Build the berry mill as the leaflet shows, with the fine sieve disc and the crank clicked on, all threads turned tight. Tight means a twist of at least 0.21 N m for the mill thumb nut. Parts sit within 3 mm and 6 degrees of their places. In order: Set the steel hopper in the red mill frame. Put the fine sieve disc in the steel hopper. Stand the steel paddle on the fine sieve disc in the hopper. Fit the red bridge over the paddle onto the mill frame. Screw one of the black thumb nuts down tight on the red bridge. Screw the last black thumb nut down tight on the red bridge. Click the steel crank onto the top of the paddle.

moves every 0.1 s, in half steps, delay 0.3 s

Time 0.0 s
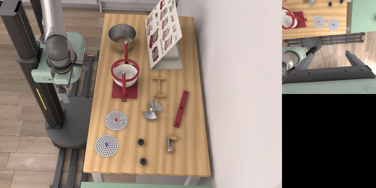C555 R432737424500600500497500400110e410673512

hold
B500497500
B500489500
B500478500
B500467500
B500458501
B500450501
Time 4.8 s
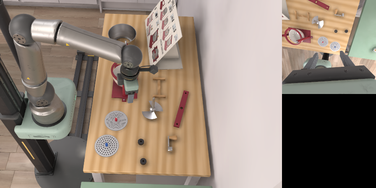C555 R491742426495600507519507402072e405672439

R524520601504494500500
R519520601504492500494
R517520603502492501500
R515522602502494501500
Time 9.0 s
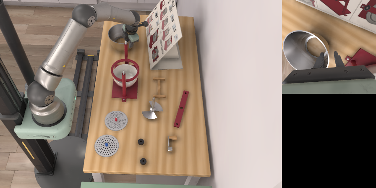C555 R487818564490598517550520416033e442709499

hold
R500500500500500500470
hold
hold
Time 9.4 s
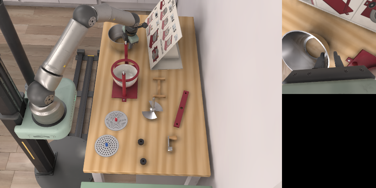C555 R486820564490598517550520416030e442711499

hold
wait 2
R500492500
R500482500
R496456499
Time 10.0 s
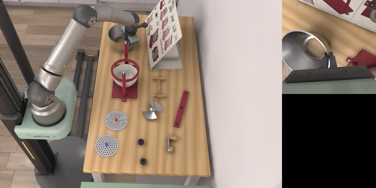C555 R486820564490598517550520416005e442711499

R495434492
R490414481502498501500
R485406473502496501500
R479406460
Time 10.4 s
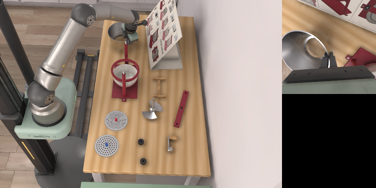C555 R486814564490598517550519416005e441708498

R472414449500496500500
R468422439500496500500
R465430429499496502500
R466440421501496503500
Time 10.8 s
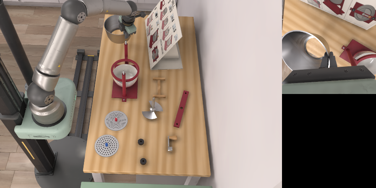C555 R482794556490598517552520417005e434696489

R466448416502496501500
R468456411500496500500
R472464406499496502500
R479470402499496502500
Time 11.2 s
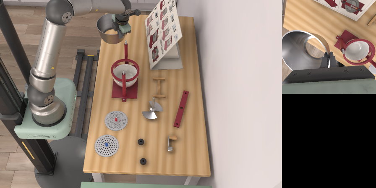C555 R475780540490598517555520419005e425684475

R486476401500496500500
R500484399502496501500
R517492399501496503500
R540500411499496502500
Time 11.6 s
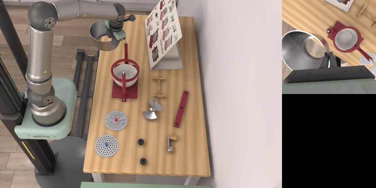C555 R469772519489598516558519421005e414676459

R560506427
R579510451500498500500
R588514471500496500500e558518533
R579520489
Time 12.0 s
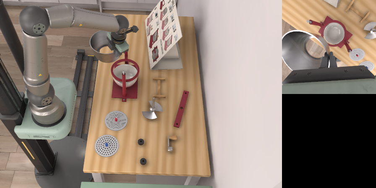C555 R475771499489598515560519422005e410673450

R560522499
R534520500
R512514502
R501506503
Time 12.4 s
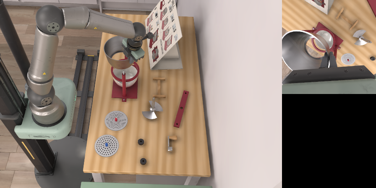C555 R492775493488598515562519423005e421677456

hold
hold
hold
hold
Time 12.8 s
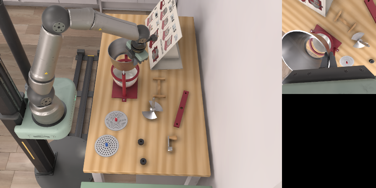C555 R495778493489598515562518423005e426679458

R500508500504500501500
R500518500
R500532500
R500540500
R500544500501500503500
R500544500
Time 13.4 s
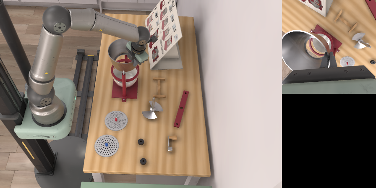C555 R495780493488598516562520424005e427679459

R499538502
R497532501
R500526500
R500524500
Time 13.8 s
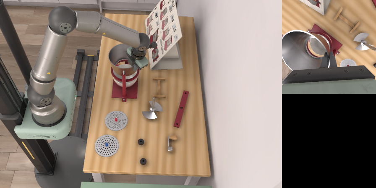C555 R495790493488598516561520424005e431682461

R500520500
R500514500
R500510500
R500506500
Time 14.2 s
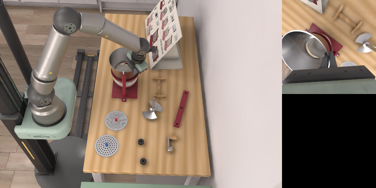C555 R495796493488598516561520424005e434684462

hold
hold
R500502500500498500525
hold
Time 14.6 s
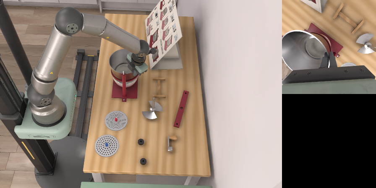C555 R495799493488598516561520424005e436684463

R500500500500500500500
hold
hold
hold
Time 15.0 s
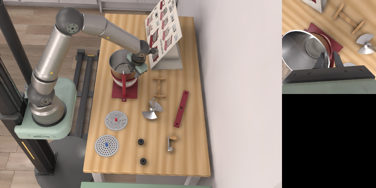C555 R495799493488598516562520424030e436685463

R501490498
R501478496
R505460491
R512448485500502500500
R517454468498506499500
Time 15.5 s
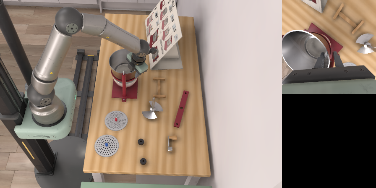C555 R495798493488598516562520424030e435684463

R517474449494508498506
R509508433493512497500
R496538419491516496510e500498494
R482552418491516496500
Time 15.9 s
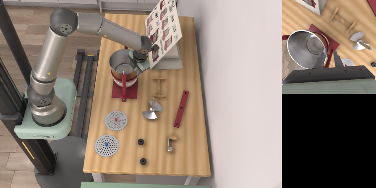C555 R498788488489598515560519422030e432682459

R468558421491516496505
R456558423491516495500
R449556427491516495500
R443556431491516495500
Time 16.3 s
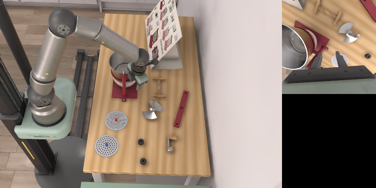C555 R496796471493599510551512415049e431681457

R441556435491516495500
R442556439493514497500
R446552450494512498500
R462542466495510496500
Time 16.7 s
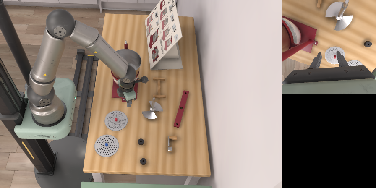C555 R485809455498600504540505408049e430680454

R476528480
R489514489
R497504497
hold
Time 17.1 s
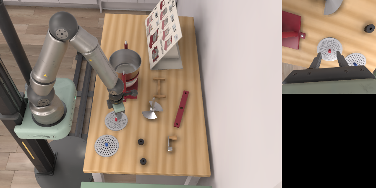C555 R474820445501600500532500405049e433681452

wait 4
R501500503
hold
hold
hold
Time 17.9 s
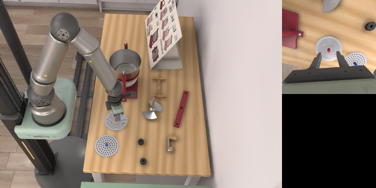C555 R474821444501600500532500405049e434681452

R498510499
R496520499500500500495
R496532499
R496542499499500502487
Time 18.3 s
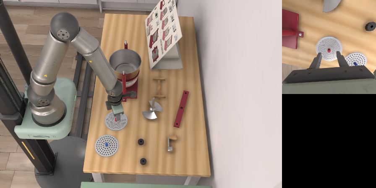C555 R474821444501600500532500405049e434681452

R496540499
R498532499500500500496
R500520500
R500512500
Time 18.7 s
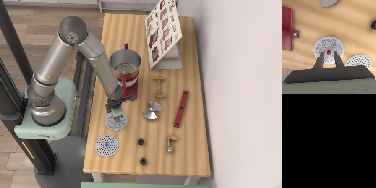C555 R473829444499600500532500405032e441685451

hold
R500500500
hold
R500500500500500500472
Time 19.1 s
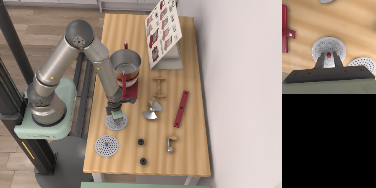C555 R473833444500600500532500405028e446688450

hold
hold
hold
hold
hold
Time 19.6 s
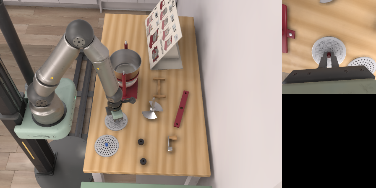C555 R473833444500600500532500405012e446688450

R500492500
R500480500
R497458501500502500500
R497434503500504500500
R493414508500506500500
R489404513500508500500
